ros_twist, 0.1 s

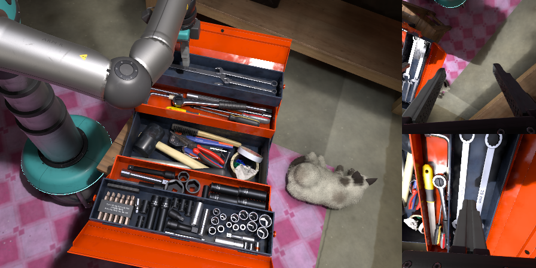R 452 -140 223, 10 -5 -99, 49 87 0, 0. L 398 118 442, 0 0 -100, 0 100 0, 80. Camera 228 -680 897, 24 41 -88, 93 -35 9

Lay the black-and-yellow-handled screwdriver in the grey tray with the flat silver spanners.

right_twist: {linear: {x: 0.000, y: -0.001, z: 0.000}, angular: {x: 0.00, y: 0.00, z: 0.00}}
right_gripper: {position: 0.000}
left_twist: {linear: {x: 0.000, y: -0.001, z: 0.000}, angular: {x: 0.00, y: 0.00, z: 0.00}}
left_gripper: {position: 0.080}
